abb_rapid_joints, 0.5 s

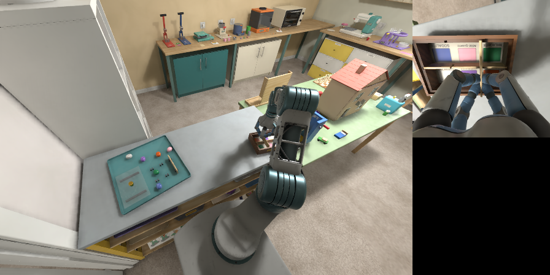R joints 77 -36 44 84 0 52 -73, 442 -457 862, 0 0 -100, 84 54 0, 6, tips 0 -13 156, 12 0 158, 0 13 156, -12 0 157. Torso joints 595. Base. Head -25 49. Camera 11 129 1564, 60 -28 -75, -43 -91 0
MoveAbsJ [77.0,-36.4,43.6,84.4,0.0,52.4,-73.1], vmax, fine, tool0;
g_MoveTo 6.4;
Set_thumb [0.0,-12.8,156.5];
Set_index [12.2,0.0,157.5];
Set_middle [0.0,12.6,156.3];
Set_ring [-12.4,0.0,157.0];
Set_torso [594.8];
Set_base [0.0,0.0,0.0];
Set_head [-25.2,48.6];

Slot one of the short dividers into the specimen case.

MoveAbsJ [77.0,-36.3,44.6,84.5,0.0,51.2,-73.2], vmax, fine, tool0;
g_MoveTo 0.0;
Set_thumb [0.0,2.3,148.3];
Set_index [-14.8,-2.0,139.5];
Set_middle [2.0,-11.4,140.3];
Set_ring [13.6,-2.0,140.0];
